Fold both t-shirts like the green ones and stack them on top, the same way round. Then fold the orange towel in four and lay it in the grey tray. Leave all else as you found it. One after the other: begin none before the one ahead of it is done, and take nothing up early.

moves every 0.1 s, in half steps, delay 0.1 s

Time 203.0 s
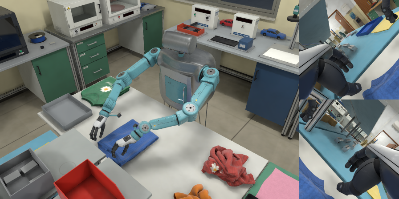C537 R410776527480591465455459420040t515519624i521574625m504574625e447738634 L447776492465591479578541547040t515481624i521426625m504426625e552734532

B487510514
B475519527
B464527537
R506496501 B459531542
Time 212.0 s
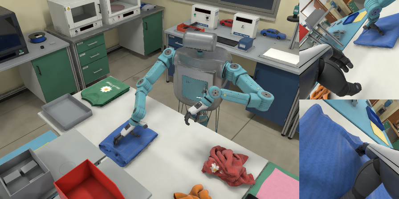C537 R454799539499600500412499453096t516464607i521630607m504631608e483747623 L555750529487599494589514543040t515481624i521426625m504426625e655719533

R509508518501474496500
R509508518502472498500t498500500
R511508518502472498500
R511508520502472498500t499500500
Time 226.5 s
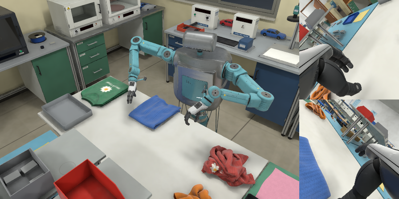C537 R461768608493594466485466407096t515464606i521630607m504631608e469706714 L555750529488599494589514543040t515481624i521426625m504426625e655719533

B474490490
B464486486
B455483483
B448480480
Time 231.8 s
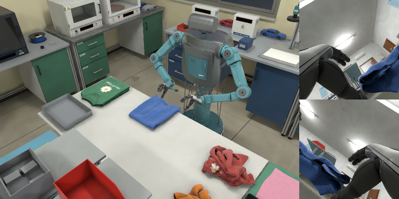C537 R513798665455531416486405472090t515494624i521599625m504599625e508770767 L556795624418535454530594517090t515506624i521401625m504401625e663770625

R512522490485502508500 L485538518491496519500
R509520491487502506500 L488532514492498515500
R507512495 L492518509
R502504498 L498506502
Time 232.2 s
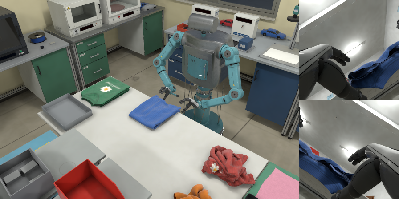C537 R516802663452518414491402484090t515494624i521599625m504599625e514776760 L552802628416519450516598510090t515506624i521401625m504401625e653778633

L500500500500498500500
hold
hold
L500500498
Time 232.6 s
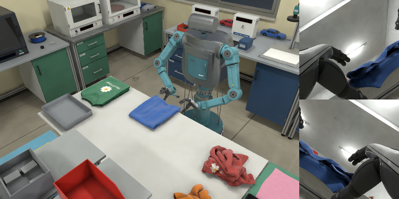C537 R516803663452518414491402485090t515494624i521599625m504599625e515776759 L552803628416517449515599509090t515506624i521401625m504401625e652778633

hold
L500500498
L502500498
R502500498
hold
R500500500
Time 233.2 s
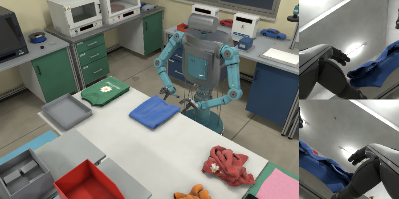C537 R516803662452518414491402485090t515494624i521599625m504599625e515776759 L553803628416517449515598509090t515506624i521401625m504401625e652778633

hold
R488502496498500502500t500505500i500495500m500495500 L486500496t500495500i500505500m500505500
R467506489497498504500 L466498486498502502500t500493501i500505501m500502500
R456504481495498503500t500502500i500498500m500499500 L457498479497502506500t500498500i500502500m500502500
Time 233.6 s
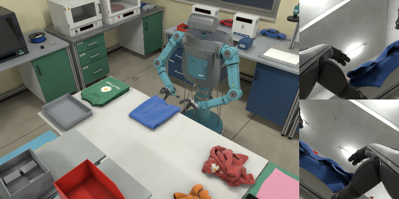C537 R516803662452517414492401485088t515495624i521598626m504598625e515776759 L552803628416517449515598509088t515505624i521402625m504402625e651778633

R463500478493500503500t500507501i500497501m500497501 L465498476497500508500t500497500i500502500m500501500
R473498477491500505500t500501500i500499500m500499500 L476496476497500508500t500488501i499508501m500505500
R477498478493500505500 L479498478495500507500t500498500i500501500m500501500
R479500480491502505500 L481500481494500509500t500490500i500506500m500505500
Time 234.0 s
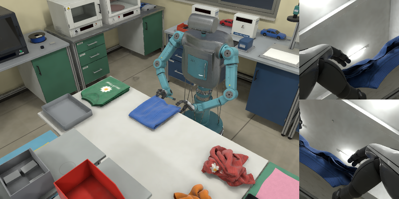C537 R508803658452511413495401490077t515502625i521594626m504594626e515776753 L544802623415512449510599506077t515499625i521407626m504405625e644779634

R484500485489502506500 L486500484494500509500t500506499i500496499m500499500
R491498492489500506500t500499500 L492498489492500511500
R494496497487500508500 L497496493492500515500
R496496499487500506500 L498496498494500513500
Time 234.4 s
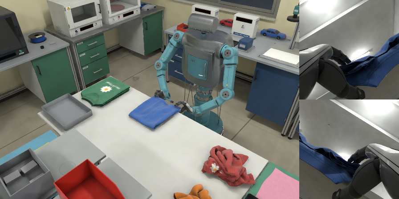C537 R504802655452502412499400498079t515500624i521594626m504594625e517777747 L541801619414503449503600501075t515497625i521407626m504407625e637779635

R498498498493500503500
hold
hold
hold
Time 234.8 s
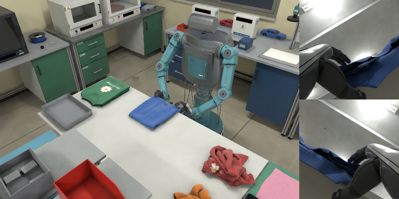C537 R504802654452496412502400503080t515499624i521594626m504594625e519778744 L541801619414497449497600499079t515500624i521406625m504406625e634780637

R502498500t500505500i500495500m500494500 L500498500t500495500i500505500m500506500
R502494502t500511500i500490500m500489500 L502494500498498500500t500489500i500511500m500511500
R503490505t500512500i500489500m500488500 L504490503t500488500i500512500m500512500
R505486505t500511500i500489500m500488500 L505490505500500500500t500489500i500512500m500512500
R505486505502500498500t500510500i500495500m500495500 L507490507502500498500t500491500i500505500m500505500
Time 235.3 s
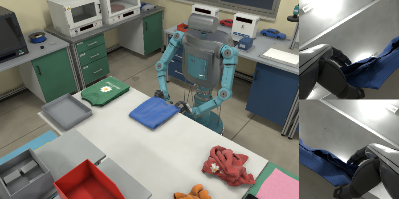C537 R504801655452496413502400503062t515508625i521585626m504585625e518777745 L541799619414496448497600498061t515492625i521415625m504415625e635780636

R507486505505500497500t500503500i500495500m500495500 L507490507503500496500t500497500i500505500m500505500
R507488507507500497500t500503500i500496500 L505492507503500494500t500498500i500503500
R507490507507500497500t500500499i500498500m500499500 L505492505503500492500i500502500m500501500
R503490505507500495500t500510499i500493499m500497499 L505492505505500493500t501490499i500507499m500504499
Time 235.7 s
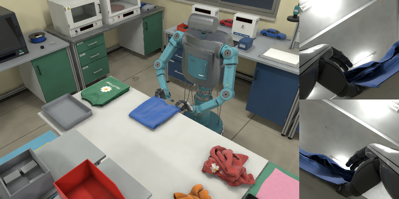C537 R506798656451500413500400500048t515515625i521578626m504578625e515776750 L542798620414500448500600500047t515485625i521422625m504422625e639779634

R504490503509500495500t500501500i500498500m500499500 L503492505505500493500t500499500i500501500m500501500
R502492500509500495500t500509499i500493499m500496499 L500492502503500492500t500491498i500507499m500504499
R496494497507500497500t500497500i500503500m500501500 L496492497503500492500t499503500i500497500m500499500
R493494493505500497500 L493492493505502495500
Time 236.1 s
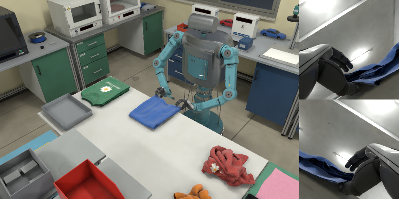C537 R507796657451507413497400494040t515520624i521574625m504576625e512774754 L543796621415506448506600503040t515480624i521426625m504425625e643778632

R491494491505500497500m500502501 L491494491503500496500t500505501
L495496495500500498500
hold
hold
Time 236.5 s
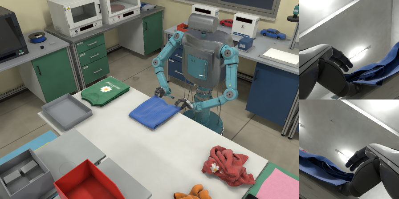C537 R505795655452511413495401491044t515518624i521576625m504577625e511773755 L542795620415510449509600505044t515483624i521424625m504424625e644777631

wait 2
Rt500503501i500498501m500497500 Lt500496500i500502501m500502501
Rt500505501i500496501m500495500 L500502500t500494500i500504501m500504501
Ri500495500m500495500 Lt500494500
Rt500505500i500493500m500495500 Lt500495500i500506500m500506500
Rt500506500i500493500m500495500 Lt500496500i500507500m500506500
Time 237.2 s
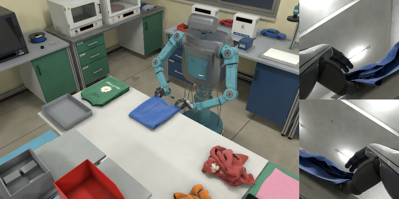C537 R505795655452511413495401491036t515521625i521573626m504573625e511773755 L542795620415510449509600505036t515478624i521427626m504427626e644777631

Ri500494500m500495500 Lt500496500i500507500m500506500
Rt500505500i500493500m500495500 Lt500496500i500507500m500506500
Rt500505500i500493500m500495500 Lt500496500i500507500m500506500
Rt500506500i500493500m500495500 Lt500495500i500507500m500506500
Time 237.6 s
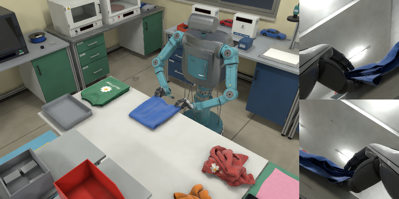C537 R505795655452511413495401491024t515527625i521565626m504567625e511773755 L542795620415510449509599505025t515474625i521435626m504434626e644777631

Rt500505500i500493500m500495500 Lt500495500i500507500m500506500
Rt500506500i500493500m500495500 Lt500495500i500507500m500506500
Rt500506500i500493500m500495500 Lt500495499i500508499m500506499
Rt500506500i500492499m500494500 Lt500495500i500508499m500506499
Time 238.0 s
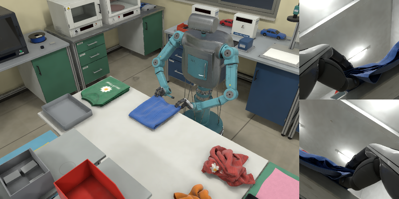C537 R505795655452511413495401491011t516532625i521557626m504561626e511773755 L542795620415510449509599505012t516469625i521443626m504441626e644777631

Rt500507499i500491498m500494499 Lt499495500i500507499m500506500
Rt500509499m500494499 Li500507499m500505500
Rt500504499i500496499m500494500 Lt500497499m500506499
Rm500494500 Lm500507499
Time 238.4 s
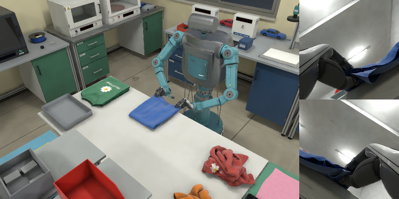C537 R505795655452511413495401491005t516534626i521553626m504555626e511773755 L542795620415510449509599505005t515467626i521448626m504446626e644777631

Rm500493499 Lt501484495i499509496m500505497
Rt500509498i500495499m500498499 Lt502472490i498516493m500508495
Rt501521494i499488496m500495497 Lt504463484i497522489m501510493
Rt502532488i498481492m501492495
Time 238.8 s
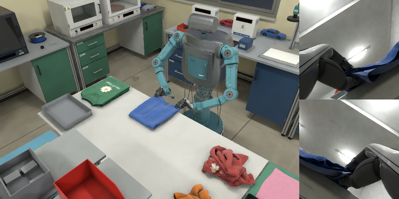C537 R505795655452511413495401491005t516532626i521552626m504552627e511773755 L542795620415510449509599505003t515467625i521449626m504448626e644777631

Rt504539483i497476489m501488493
Ri497476488
R500502500
Rt504538482 L500502498
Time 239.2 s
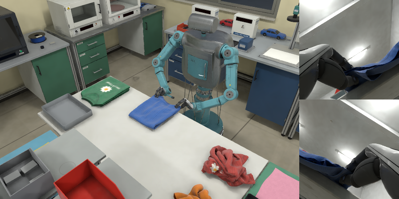C537 R505795655452511413495401491002t516535626i521551626m505553626e511773755 L542795620415510449509599505003t516466625i522449626m505448626e644777631

R500502500i497476488
L498502500
R498502500
L500502500
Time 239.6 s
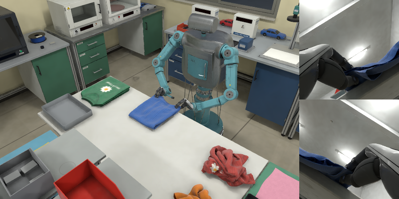C537 R505796655452511413495401491002t516535626i522552626m506553626e511773754 L542796620415510449509600505003t516466625i522449626m505448626e644777631

R500502498
R500502498 L500504500
R500502500
R498504500 L500502500
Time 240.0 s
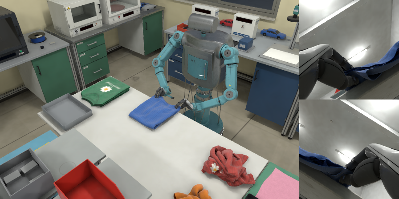C537 R505796655452511413495401491002t516535626i522552626m506553626e511773754 L542796620415510449509600505003t516466625i522449626m505448626e643777631

L500502498
R500502500
R500502500 L498502500
hold
